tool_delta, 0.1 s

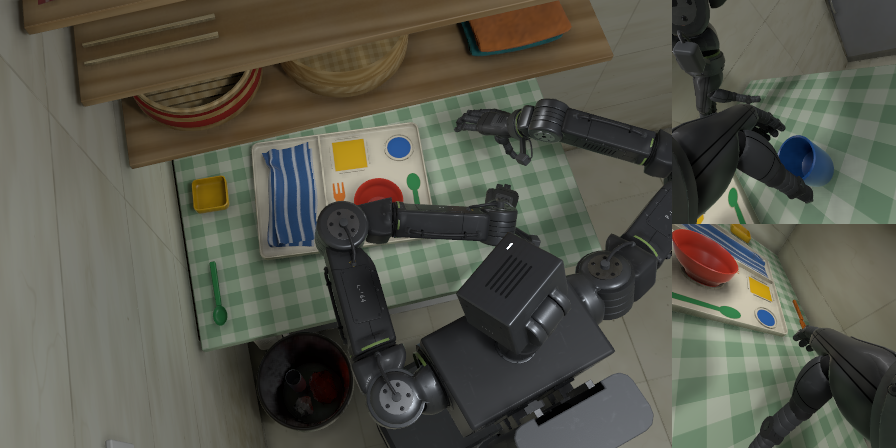R 244 1412 731, -5 100 2, -86 -6 51, 81, tips 13 -30 91, 18 108 91, 3 108 93, -11 109 90, -25 102 74. L 268 1412 557, 0 100 0, -34 0 -94, 76, tips 13 5 105, 18 -84 105, 3 -84 106, -11 -84 102, -23 -84 88. Base. Camera 2277, -6 93 36, 100 6 0

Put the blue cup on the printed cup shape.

R500500500t499500500i500500500m500500500r500500500l499502497 L500501517t500500500m500500500r500500500l500500500
